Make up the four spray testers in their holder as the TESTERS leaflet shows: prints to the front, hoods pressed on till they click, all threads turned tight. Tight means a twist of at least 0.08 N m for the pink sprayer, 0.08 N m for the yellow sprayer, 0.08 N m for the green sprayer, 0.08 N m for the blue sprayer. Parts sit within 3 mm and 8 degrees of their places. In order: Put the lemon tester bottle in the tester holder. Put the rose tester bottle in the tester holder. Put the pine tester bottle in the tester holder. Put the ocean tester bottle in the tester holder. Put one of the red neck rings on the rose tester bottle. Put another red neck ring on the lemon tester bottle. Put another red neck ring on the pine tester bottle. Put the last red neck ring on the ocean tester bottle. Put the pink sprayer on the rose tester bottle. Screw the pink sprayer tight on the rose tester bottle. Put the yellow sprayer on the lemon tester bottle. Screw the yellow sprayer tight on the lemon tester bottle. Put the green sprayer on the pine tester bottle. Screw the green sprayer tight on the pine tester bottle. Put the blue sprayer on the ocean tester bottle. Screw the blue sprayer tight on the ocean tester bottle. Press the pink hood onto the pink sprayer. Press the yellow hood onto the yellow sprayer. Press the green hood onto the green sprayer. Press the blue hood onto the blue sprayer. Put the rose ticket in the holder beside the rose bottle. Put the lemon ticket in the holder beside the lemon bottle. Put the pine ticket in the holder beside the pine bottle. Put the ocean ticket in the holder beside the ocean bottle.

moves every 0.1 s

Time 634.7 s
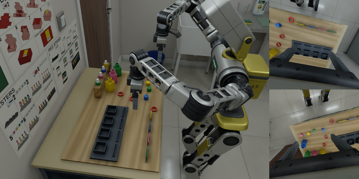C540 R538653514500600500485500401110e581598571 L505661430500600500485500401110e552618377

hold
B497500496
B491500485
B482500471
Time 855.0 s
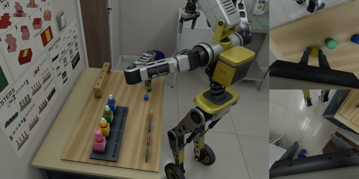C540 R591653600500600500418500443110e663597608 L525718532500600500439500421028e500652465

L486471473
L478475457
L474478449
L473480448
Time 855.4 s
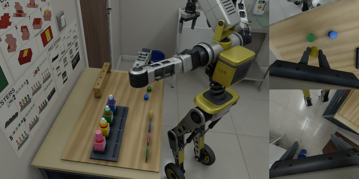C540 R591653600500600500418500443110e663598608 L516706516500600500439500421028e508641445

L473482447e541475452
L473482447e544479457
L473483446e543484466
L472484446e540487473
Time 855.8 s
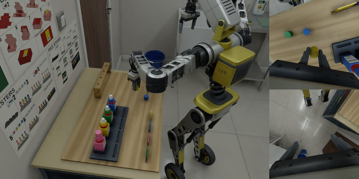C540 R592653600500600500418500443110e663598608 L504698493500600501439500421028e526631425

L472484446e537490478
L472484446
L472485447
L472485447
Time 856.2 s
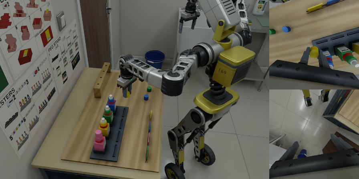C540 R592653600500600500418500443110e663598608 L491691470500600501439501421028e540627417

L473485446e513499495
L473486446e507502497
L472487446
L472488446
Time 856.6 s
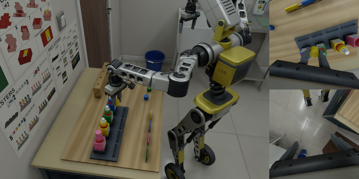C540 R592653600500600500418500443110e663598608 L478685446500600501439501421028e543627416

L473489449
L475491453
L481496464
L487501476
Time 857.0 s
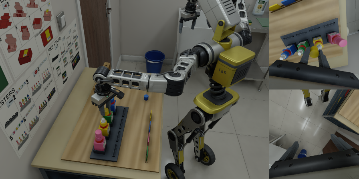C540 R591653600500600500418500443110e663598608 L467681427500600501439501420028e539627418

L492504488499500500500
L497505497
hold
hold
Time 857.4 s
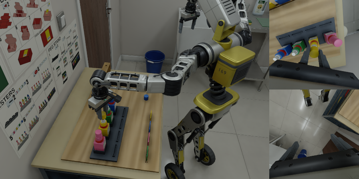C540 R592653600500600500418500443110e663598608 L465683424500600500439500421028e537628419

L500500500
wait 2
L499504500
L498507500
L498510501
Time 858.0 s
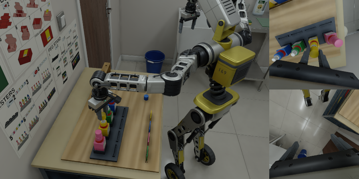C540 R592653600500600500418500443110e663598608 L465684424500600500439500420028e537628419

L500512501
L500511500
L500508499
L500506500
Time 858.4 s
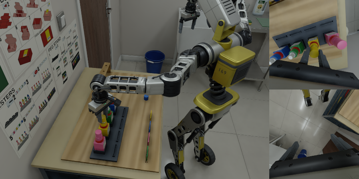C540 R592653600500600500418500443110e663598608 L465689424500600500439500420028e536630419

L500505500
hold
hold
hold
L500505500
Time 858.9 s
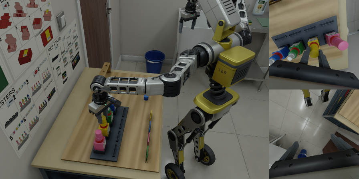C540 R592653600500600500418500443110e663598608 L465690424500600500439500421028e536630419

L500509500
L500512500
L499515500
hold
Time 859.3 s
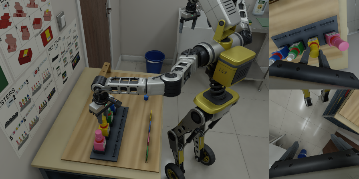C540 R592653601500600500418500443110e663597608 L465691424499600500440500420029e536630419

hold
L500505500
L500500500
L500499500
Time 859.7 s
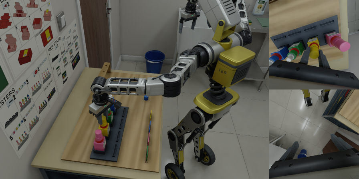C540 R592653600500600500418500443110e663598608 L465691424500600500439500420028e537630419

hold
hold
hold
L500499500500500500522
hold
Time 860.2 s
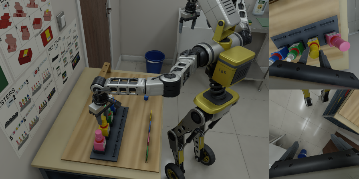C540 R591653600500600500418500443110e663598608 L465691424500600500439500421048e536630419

hold
hold
L500494500
L500479500
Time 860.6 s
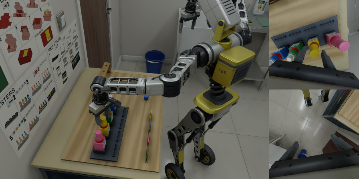C540 R591653600500600500418500443110e663598608 L465690424500600500439500421050e537630419

L503466506
L511462520500502500500
L519468536500503500500
L526483548500503500500e513496495
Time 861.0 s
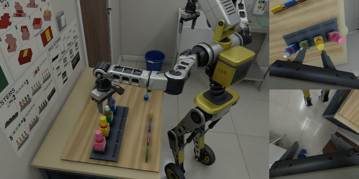C540 R592653600500600500418500443110e663598608 L469675432500600500438500422050e540625418

L529499554500504500500e512501495
L529512554501504500500e507502497
L525521548501503499500e501503499
L518528534501502499500
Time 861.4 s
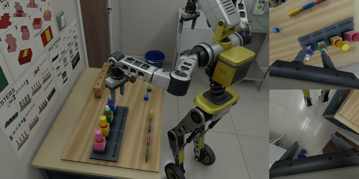C540 R592653600500600500418500443110e663598608 L482679454499600499434499425050e544626416

L511527521
L505515509
hold
hold
L500500500
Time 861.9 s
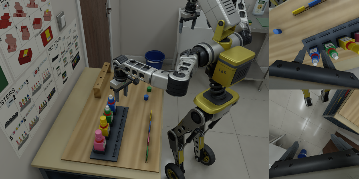C540 R592653600500600500418500443110e663598608 L485686459500600500433500426050e543627416

B500500506
B500500518
B500500533
R499500499 L500500499 B500500546
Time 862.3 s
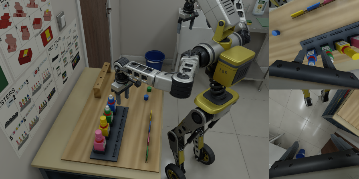C540 R587653599500600500421500439110e658598610 L488686452500600500437500422050e548627412

B500500557
L501500499 B500500565
B500500570
B500500572
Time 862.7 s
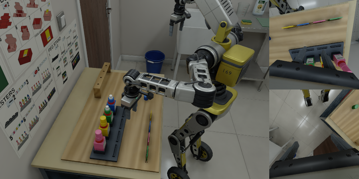C540 R569653590500600500434500425110e637598614 L501686427500600500453500412050e567626399

R499500500 B500500571
B500500567
R500500500 B500500559
L500500500 B500500548
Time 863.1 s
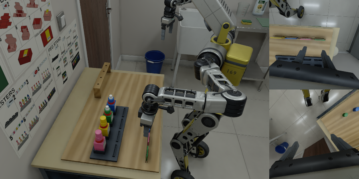C540 R553653576500600500451500413110e614598614 L519686403500600500472500404050e590627390

B500500535
R501500501 B500500521
L499500501
hold
